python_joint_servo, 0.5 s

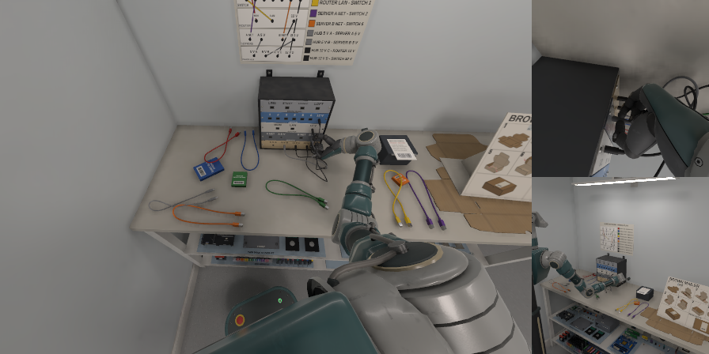R joints 22 23 39 68 59 -90 113, 587 -421 79, 84 54 6, -4 18 -98, 0, tips 17 37 106, 18 55 109, 6 43 68, -10 40 60, -21 40 54. Torso joints 723. Base. Camera 119 -31 634, 53 -21 -82, -37 -93 0
arm.servo_j([0.382, 0.395, 0.687, 1.191, 1.031, -1.569, 1.966])
arm.gripper.move(0.000)
arm.move_thumb(0.017, 0.037, 0.106)
arm.move_index(0.018, 0.055, 0.109)
arm.move_middle(0.006, 0.043, 0.068)
arm.move_ring(-0.010, 0.040, 0.060)
arm.move_little(-0.021, 0.040, 0.054)
torso.move(0.723)
base.move(0.000, 0.000, 0.000)

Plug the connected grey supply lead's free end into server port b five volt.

arm.servo_j([0.473, 0.440, 0.719, 0.975, 1.117, -1.648, 1.978])
arm.move_thumb(0.021, 0.062, 0.088)
arm.move_index(0.025, 0.030, 0.089)
arm.move_middle(0.006, 0.045, 0.063)
arm.move_ring(-0.010, 0.042, 0.056)
arm.move_little(-0.021, 0.040, 0.052)
